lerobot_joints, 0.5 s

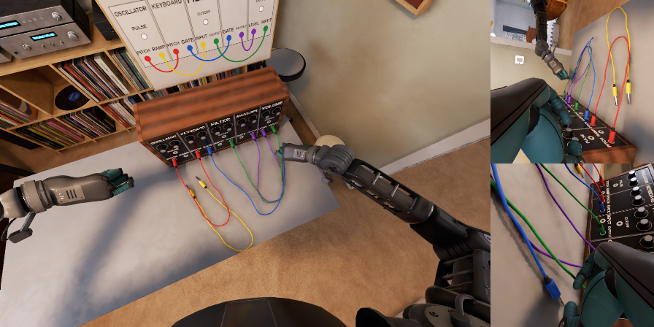R joints 18 61 -40 119 -123 37 128, 507 -207 898, 61 -7 -79, 12 99 0, 10, tips 17 29 106, 18 65 107, 7 44 74, -10 40 66. L joints 85 112 -89 136 128 -45 -107, 381 328 1078, 65 -10 -75, 14 99 -1, 14, tips 17 -27 107, 17 -67 108, 6 -43 75, -10 -40 66. Torso joints 457. Base. Head -5 68. Camera 216 -5 1516, 37 -3 -93, -8 -100 0
{"right_j1.pos": 18.3, "right_j2.pos": 61.0, "right_j3.pos": -40.1, "right_j4.pos": 118.6, "right_j5.pos": -123.3, "right_j6.pos": 36.9, "right_j7.pos": 127.7, "right_grip.pos": 11, "right_thumb_x.pos": 17.5, "right_thumb_y.pos": 29.1, "right_thumb_z.pos": 105.9, "right_index_x.pos": 17.6, "right_index_y.pos": 65.0, "right_index_z.pos": 107.2, "right_middle_x.pos": 6.6, "right_middle_y.pos": 43.7, "right_middle_z.pos": 73.6, "right_ring_x.pos": -9.6, "right_ring_y.pos": 40.1, "right_ring_z.pos": 65.8, "left_j1.pos": 84.6, "left_j2.pos": 112.3, "left_j3.pos": -88.9, "left_j4.pos": 135.6, "left_j5.pos": 127.8, "left_j6.pos": -44.7, "left_j7.pos": -107.0, "left_grip.pos": 14, "left_thumb_x.pos": 17.2, "left_thumb_y.pos": -26.7, "left_thumb_z.pos": 106.6, "left_index_x.pos": 17.5, "left_index_y.pos": -67.4, "left_index_z.pos": 107.7, "left_middle_x.pos": 6.3, "left_middle_y.pos": -43.3, "left_middle_z.pos": 74.6, "left_ring_x.pos": -10.2, "left_ring_y.pos": -40.1, "left_ring_z.pos": 66.4, "t1.pos": 457.2, "forward.pos": 0.0, "left.pos": 0.0, "turn_left.pos": 0.0, "pan.pos": -4.7, "tilt.pos": 68.1}

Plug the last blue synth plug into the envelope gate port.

{"right_j1.pos": 16.7, "right_j2.pos": 57.0, "right_j3.pos": -41.6, "right_j4.pos": 115.3, "right_j5.pos": -126.8, "right_j6.pos": 35.3, "right_j7.pos": 126.6, "right_grip.pos": 11, "right_thumb_x.pos": 17.7, "right_thumb_y.pos": 29.0, "right_thumb_z.pos": 105.6, "right_index_x.pos": 17.7, "right_index_y.pos": 65.6, "right_index_z.pos": 107.6, "right_middle_x.pos": 5.9, "right_middle_y.pos": 43.7, "right_middle_z.pos": 74.7, "right_ring_x.pos": -9.5, "right_ring_y.pos": 40.1, "right_ring_z.pos": 65.8, "left_j1.pos": 84.6, "left_j2.pos": 112.3, "left_j3.pos": -88.9, "left_j4.pos": 135.6, "left_j5.pos": 127.8, "left_j6.pos": -44.7, "left_j7.pos": -107.0, "left_grip.pos": 14, "left_thumb_x.pos": 17.3, "left_thumb_y.pos": -26.3, "left_thumb_z.pos": 106.7, "left_index_x.pos": 17.7, "left_index_y.pos": -67.1, "left_index_z.pos": 108.3, "left_middle_x.pos": 5.6, "left_middle_y.pos": -43.3, "left_middle_z.pos": 74.0, "left_ring_x.pos": -10.2, "left_ring_y.pos": -40.1, "left_ring_z.pos": 66.4, "t1.pos": 457.2, "forward.pos": 0.0, "left.pos": 0.0, "turn_left.pos": 0.0, "pan.pos": -4.7, "tilt.pos": 68.1}
